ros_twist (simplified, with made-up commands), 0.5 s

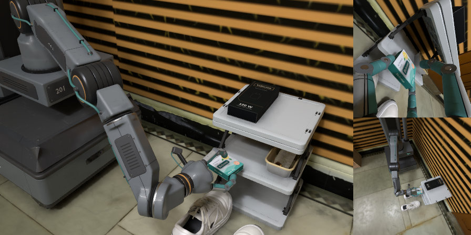R 698 74 222, 21 97 -15, 86 -11 49, 66, tips 0 -49 147, 23 13 144, -41 23 147. Camera 967 -556 794, -48 70 -53, 83 56 0

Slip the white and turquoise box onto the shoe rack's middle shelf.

twist: {linear: {x: 0.023, y: 0.106, z: -0.016}, angular: {x: 0.00, y: 0.00, z: 0.00}}
gripper: {position: 0.051}
thumb: {thumb_x: 0.000, thumb_y: 0.000, thumb_z: 0.000}
index: {index_x: 0.000, index_y: 0.000, index_z: 0.000}
middle: {middle_x: 0.000, middle_y: 0.000, middle_z: 0.000}
